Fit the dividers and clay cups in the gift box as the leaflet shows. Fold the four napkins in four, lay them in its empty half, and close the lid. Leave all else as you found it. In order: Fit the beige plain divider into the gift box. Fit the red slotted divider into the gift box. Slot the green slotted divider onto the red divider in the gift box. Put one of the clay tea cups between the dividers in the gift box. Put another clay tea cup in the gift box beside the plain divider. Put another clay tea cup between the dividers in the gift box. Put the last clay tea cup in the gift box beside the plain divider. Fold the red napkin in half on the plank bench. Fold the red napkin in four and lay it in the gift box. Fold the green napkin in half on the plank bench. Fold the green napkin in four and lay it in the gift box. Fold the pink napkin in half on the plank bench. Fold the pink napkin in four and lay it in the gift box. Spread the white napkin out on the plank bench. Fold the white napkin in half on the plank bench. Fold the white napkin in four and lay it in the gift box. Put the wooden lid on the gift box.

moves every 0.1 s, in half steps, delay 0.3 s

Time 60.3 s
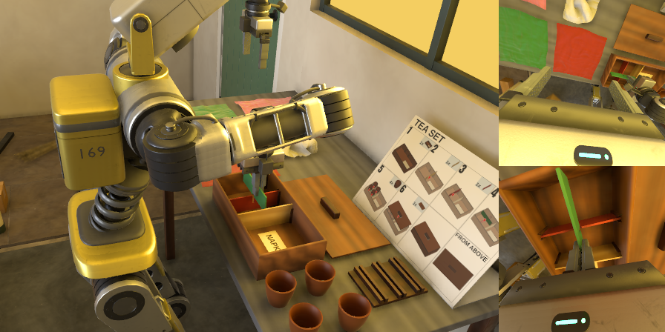C533 R519687502500600499593500537003e544597444 L513621573500600500537500407110e440561573

R500508500
R500508500
R500506500
hold
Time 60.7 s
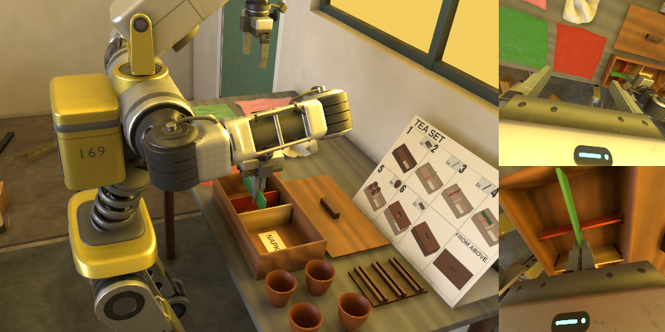C533 R519689502500600499593500537003e544599445 L513621573500600500537500407110e440561573

hold
R500502500
R500504500
R500506500
R500506500
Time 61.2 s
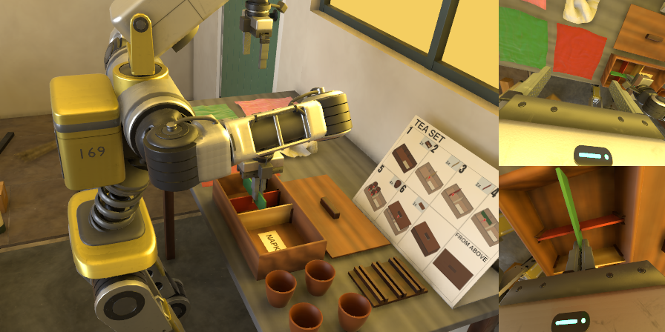C533 R519690502500600499593500537003e544599445 L513621573500600500537500407110e440561573

R500508500
R500510500
R500512500
R500512500
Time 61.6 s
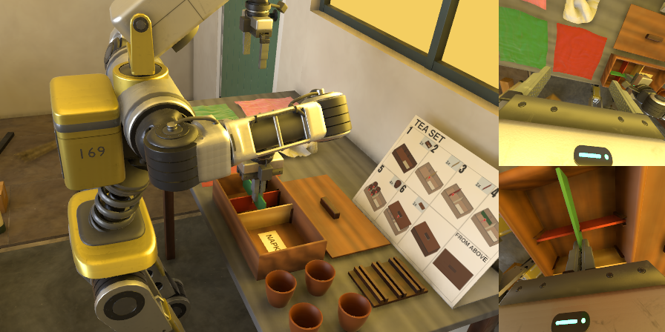C533 R519692502500600499593500537003e544600445 L513621573500600500537500407110e440561573

R500510500502500501500
R500510500
R500512500
R500512500
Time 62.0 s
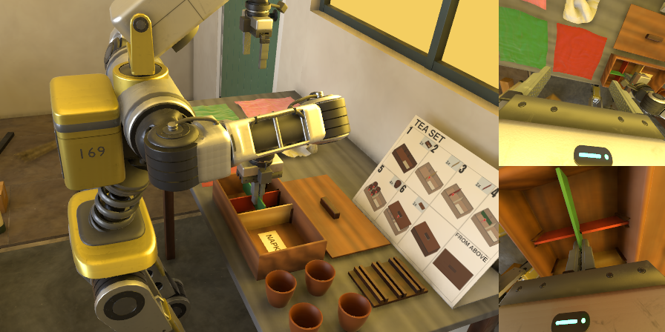C533 R519694502500600500593500537003e543601445 L513621573500600500537500407110e440561573

R500508500
R500508500
hold
R498504499
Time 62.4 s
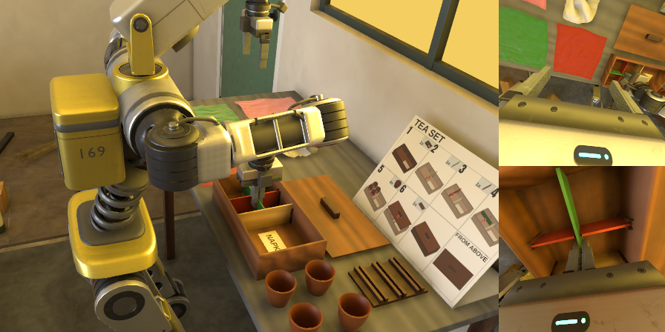C533 R519696502500600500593500537003e543603445 L513621573500600500537500407110e440561573

hold
hold
hold
hold
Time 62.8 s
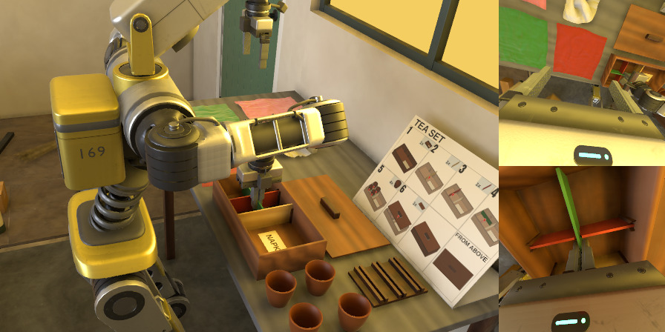C533 R519698502500600500593500537003e543604446 L513621573500600500537500407110e440561573

hold
R502502501
R502504501
R500504500
R500504500
R500504500
hold
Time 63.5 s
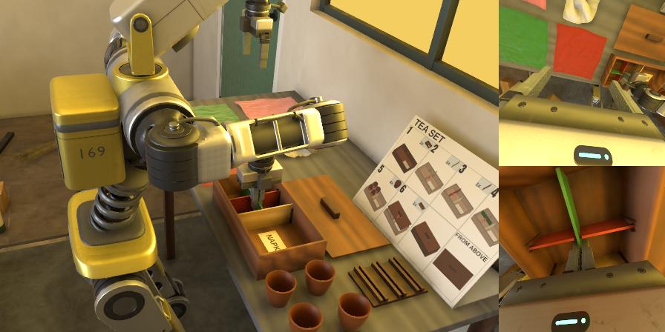C533 R519698502500600500593500537003e543604446 L513621573500600500537500407110e440561573

hold
R500504500500500500519
hold
hold
hold
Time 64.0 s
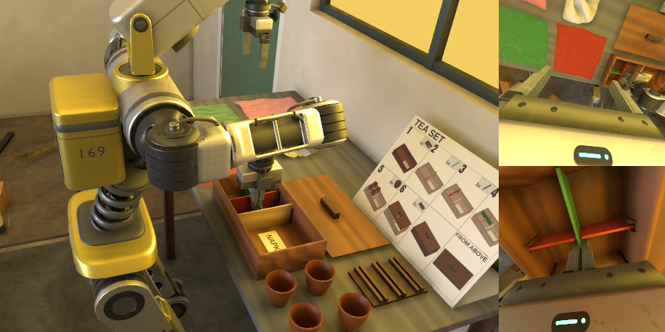C533 R519698502500600500593500537003e543604446 L512621573500600500537500407110e440561573

hold
hold
R500492500
R500484500
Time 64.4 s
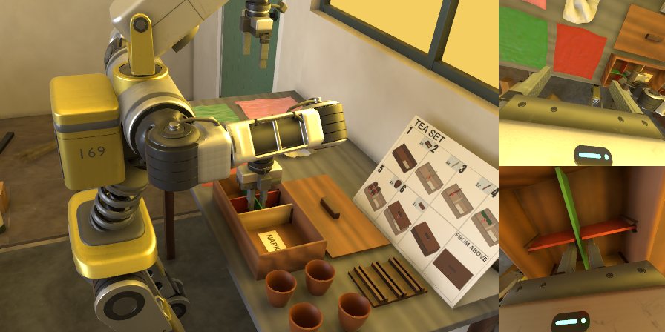C533 R519699502500600500593500537022e543605446 L512621573500600500537500407110e440562573

R500472500
R500462500
R500452500
R501448498
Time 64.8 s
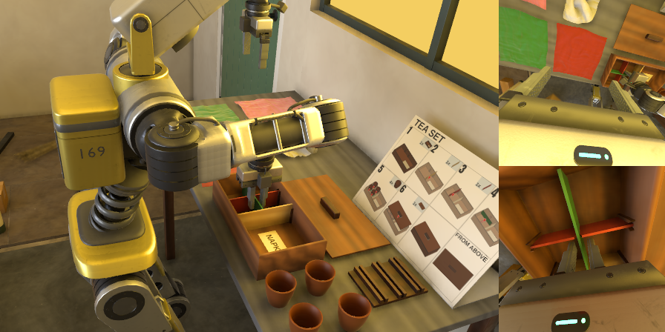C533 R519696502500600500593500537022e543604446 L513621573500600500537500407110e440561573

R502448494499502502500
R503454482499506502500
R508464465499512502500
R512476449499516502500e516468452
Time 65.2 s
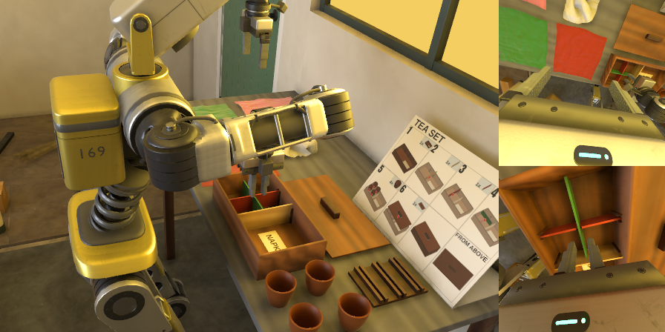C533 R519686502500600500593500537022e544597444 L512621573500600500537500407110e440561573

R517486434499520502500
R519494420501524504500
R520498414501526504500
R522498415499526504500
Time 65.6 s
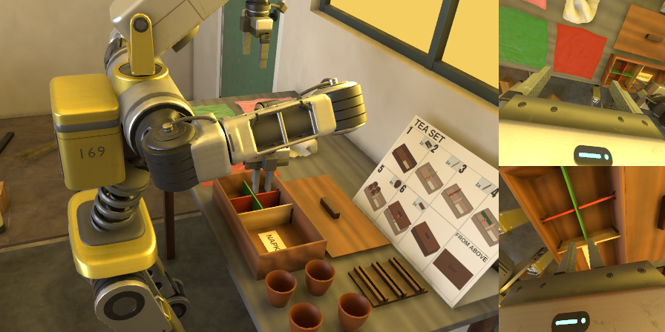C533 R521679493499600500596501527022e547591436 L513621573500600500537500407110e440562573

R522496415499526504500
R520498414499526504500
R520498414499526504500e495486409
R520498414499526504500e490494405
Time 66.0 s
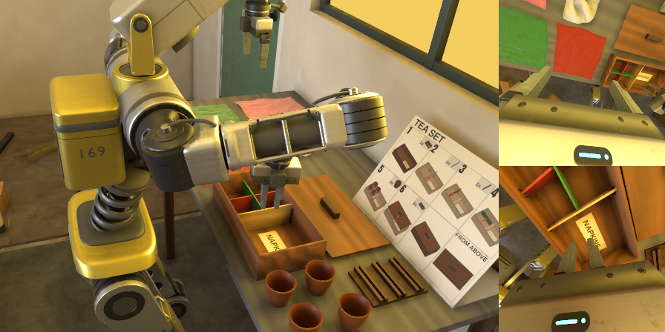C533 R526678474496600501600504508022e551587418 L513621573500600500537500407110e440562573

R520496416499526504500e485518392
R520498414499526504500e476536381
R522498415499526504500e463540381
R522498417499526504500e452540384
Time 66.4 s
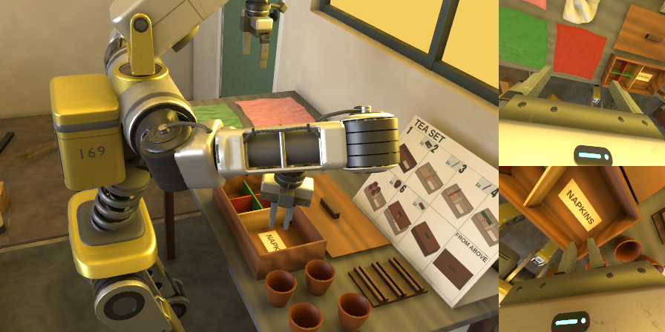C533 R531677453493600502599507485022e549587390 L512620573500600500537500407110e440561573

R518504424499522504500e449536402
R517510432499518502500e452524428
R513518448498514501500e463520448
R509526463498510499500e473524463
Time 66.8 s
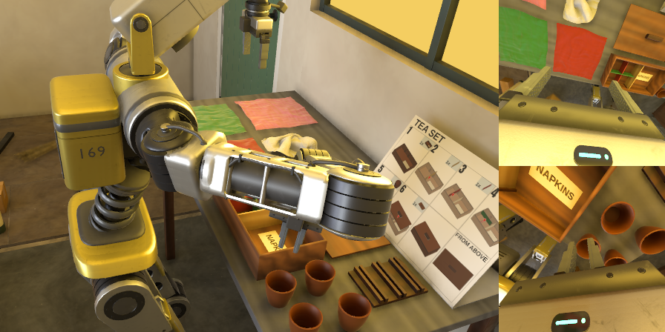C533 R535677437491599504594510469022e542594371 L513620573500600500537500407110e440561573

R505530476500504500500
R502528484
R501522490
R500514494
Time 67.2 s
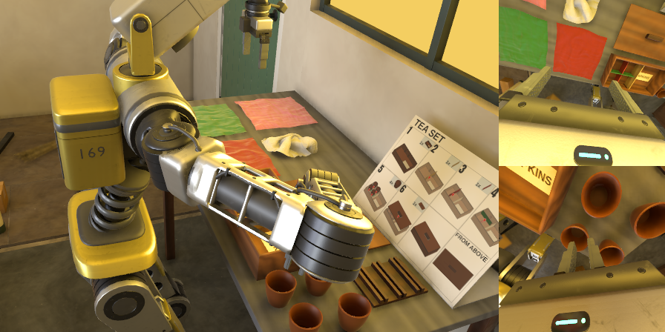C533 R537682426490599505591511460022e533601357 L512621573500600500537500407110e440562573

R501506498
hold
hold
hold
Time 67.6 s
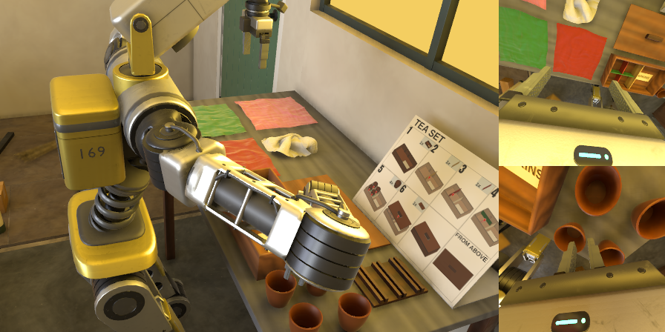C533 R537685424490599505591511460022e532602357 L513621573500600500537500407110e440562573

R500504500
R499508502
R499512502
R500518500
R500522500
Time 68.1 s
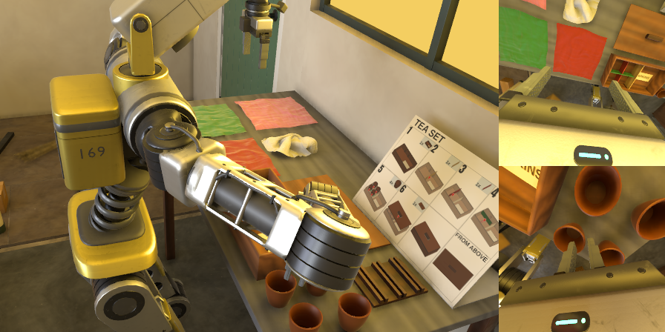C533 R538686425490599505591511460022e533602357 L512621573500600500537500407110e440562573

R500524500
R500524500e503516505
R500520500e501518502 Le499504502
R500514500e501514504
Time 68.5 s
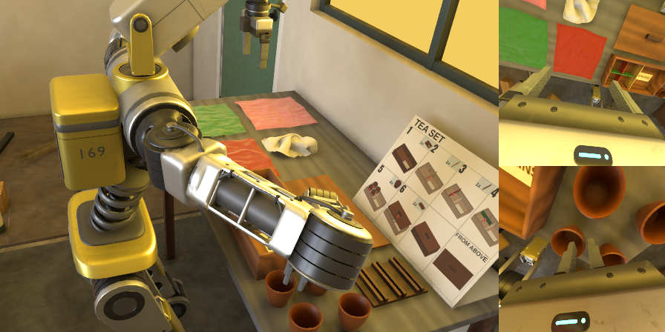C533 R538690425490599504591511460022e534603358 L513621573500600500537500407110e440562573

R500508500
R500504500
hold
hold
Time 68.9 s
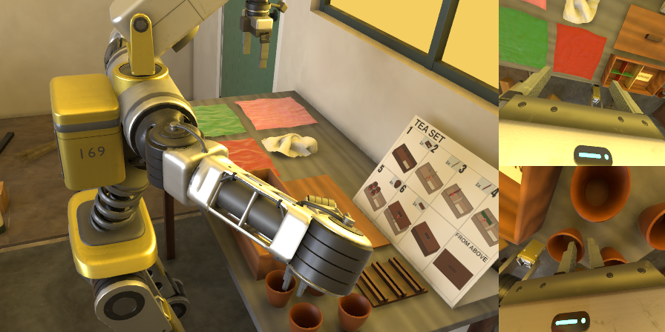C533 R537694425490599504591511460022e534606359 L513620573500600500537500407110e440562573

R500500500498500499495
hold
hold
R500500500500500500495
hold
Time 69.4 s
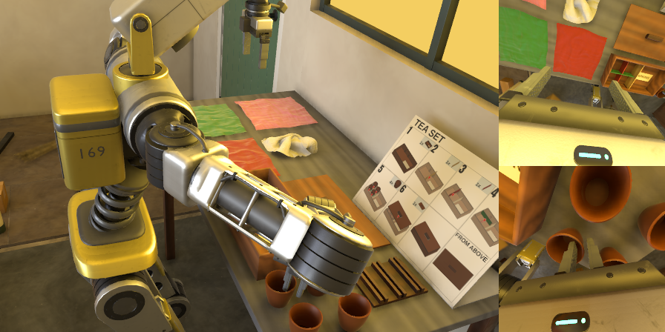C533 R538694425490599504591510460017e535606359 L512621573500600500537500407110e440562573

R500500500500500500497
hold
R500500500500500500497
hold
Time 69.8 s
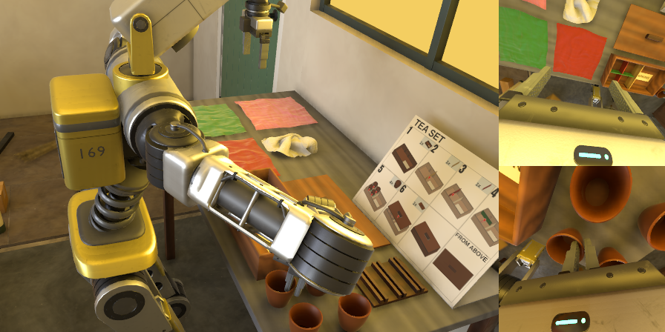C533 R538694425490599504591510460008e535606359 L512621573500600500537500407110e440562573

hold
hold
hold
R502498499
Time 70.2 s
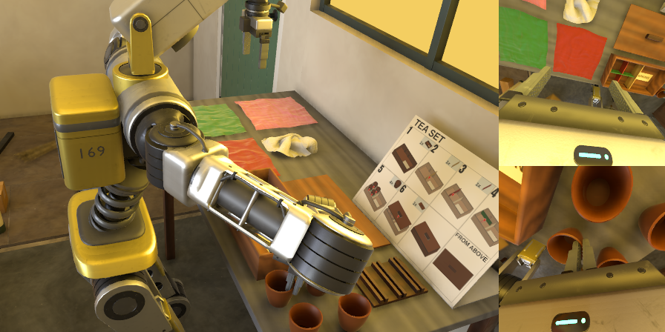C533 R537694425490599504591511460006e535606359 L512621573500600500537500407110e440562574

R502492499
R502484499
R500476500
R500468500
R500462500
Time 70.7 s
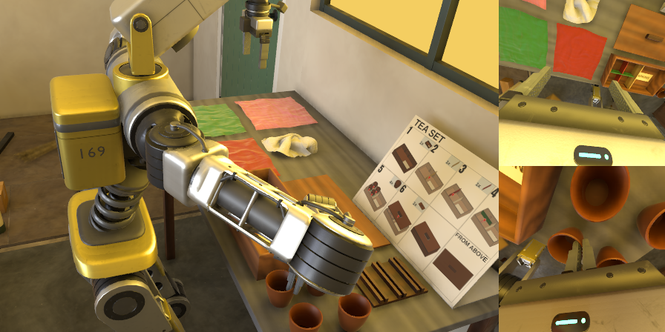C533 R538692425491599504591510460005e534606359 L513621573500600500537500407110e440562573

R497454503
R496450507
R494446513
R495444519
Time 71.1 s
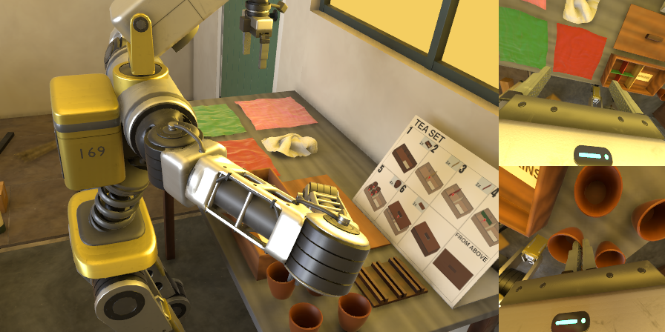C533 R538684425491599504591510460005e532603356 L513621573500600500537500407110e440562573

R489452532
R484464548e534478541
R479478565e548476559
R476490576
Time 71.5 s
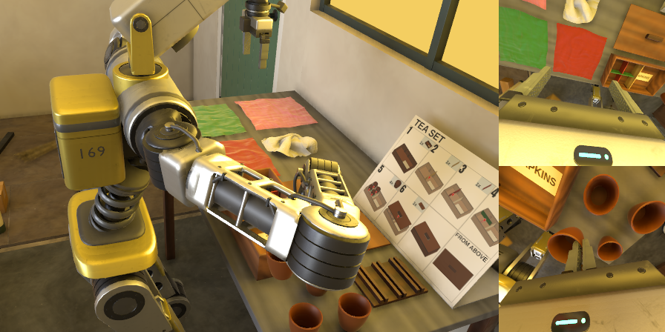C533 R536674428491600504591510460005e532601356 L513621573500600500537500407110e440562573

R474498582
R471500585
R473500588
R473500588e532496601
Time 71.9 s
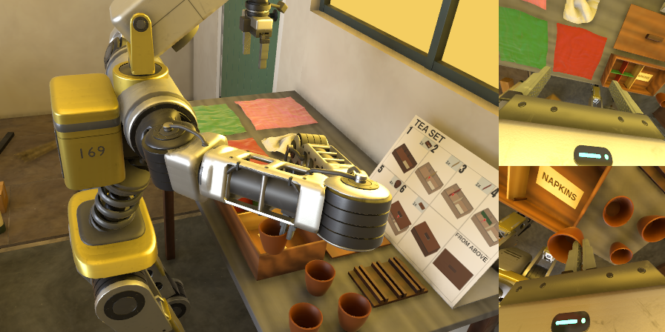C533 R532669443491600503591510460005e542597369 L513621573500600500537500407110e440562573

R473500586502500499500e523494596
R473498586e514498596
R471498585e508504596
R471500585e502506594
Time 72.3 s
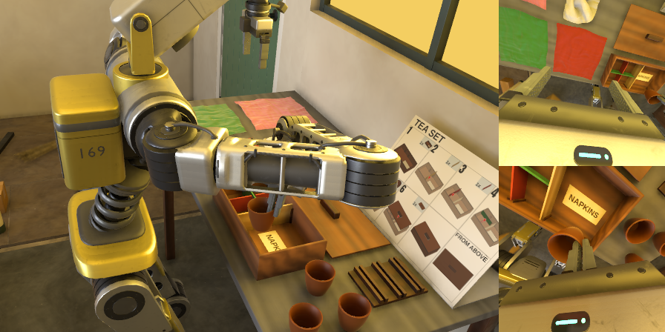C533 R525670462490599503591510460005e551596391 L513621573500600500537500407110e440562573

R473500586e495506592
R473500586e490508587
R473500586e485508583
R474502582e479508579
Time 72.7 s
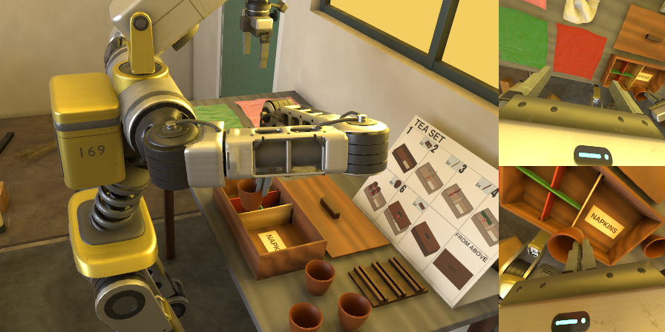C533 R519670481491600504591510460005e553597413 L513620573500600500537500407110e440561574

R477506573e475508572
R480510561
R485518544
R492522529
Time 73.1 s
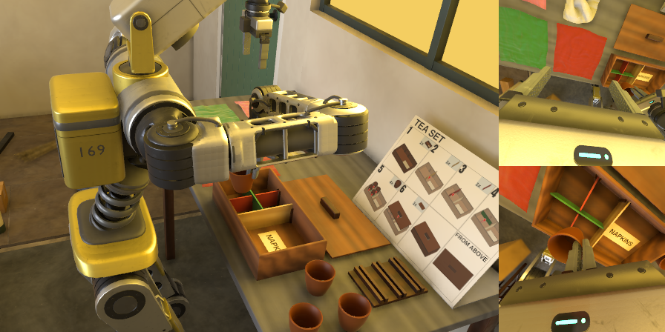C533 R513670499491600504591510460005e549599432 L512621573500600500537500407110e440561574

R495526517
R497524512
R496518507
R498510506
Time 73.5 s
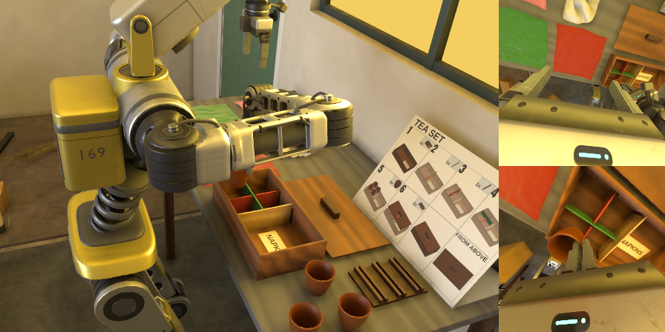C533 R511674508491600504591510460005e545601442 L513620573500600500537500407110e440562573

R499504502
hold
hold
hold
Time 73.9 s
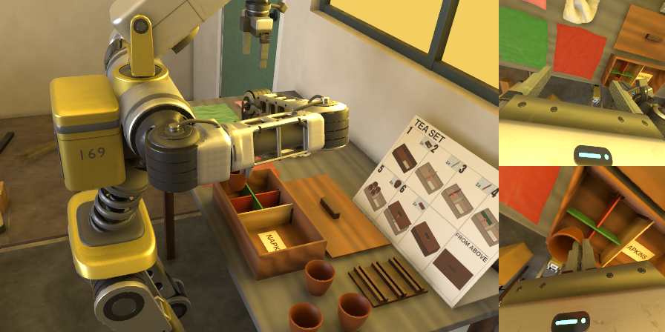C533 R510678510491600504591510460005e544604444 L513621573500600500537500407110e440562573

R500502500
R500504500501498498500
R499506502499498496500
R499506502497500495500
R500510500497500495500
R500512500497500495500
